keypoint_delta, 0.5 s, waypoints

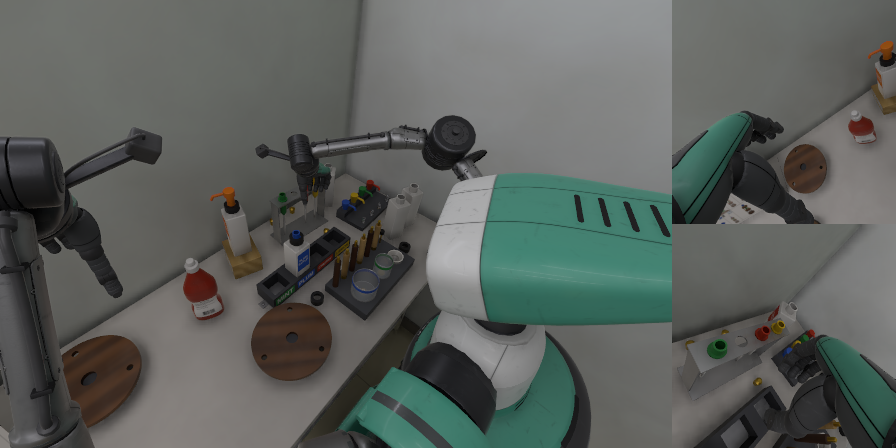R -42 557 705, 1 100 0, 25 0 97, 48, tips 15 15 124, 21 78 126, 4 79 125, -13 79 122, -28 79 109. L -289 328 254, 1 100 1, 74 0 -67, 96, tips 15 12 123, 21 -106 124, 4 -106 125, -13 -107 122, -28 -104 102. Base. Camera 800, 5 69 72, 100 -7 0

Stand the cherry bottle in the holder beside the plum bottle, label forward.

R525502625510500506488500493t500506500i500496499m500497499r500498500l500499500 L500500500 B500500500
